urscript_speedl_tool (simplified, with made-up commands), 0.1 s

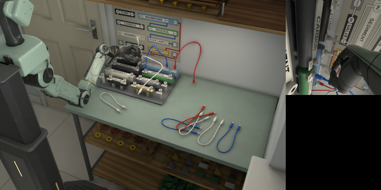R -56 1112 1655, 88 40 -26, 26 5 96, 0, tips 22 46 131, 26 63 131, 8 55 75, -14 52 67. Base. Camera 1249, -3 65 76, 100 4 0

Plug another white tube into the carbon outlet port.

speedl(in_tool([0.000, 0.000, 0.000, 0.00, 0.00, 0.00]), a=5)
rq_move(254)
set_thumb([0.000, -0.010, 0.000])
set_index([0.000, 0.000, 0.000])
set_middle([0.000, 0.000, 0.000])
set_ring([0.000, 0.000, 0.000])
set_base([0.000, 0.000, 0.00])
